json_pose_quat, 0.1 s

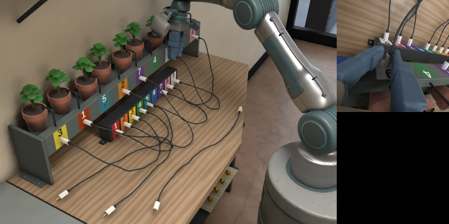R 661 -242 135, -1 30 -96, 4 95 30, 21. Base. Camera -8 1009 886, 39 -71 -58, -87 -49 1
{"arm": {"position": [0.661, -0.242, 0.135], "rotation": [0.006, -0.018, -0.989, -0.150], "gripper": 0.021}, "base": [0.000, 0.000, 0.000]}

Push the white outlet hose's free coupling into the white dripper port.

{"arm": {"position": [0.661, -0.243, 0.136], "rotation": [0.005, -0.018, -0.989, -0.149], "gripper": 0.023}}
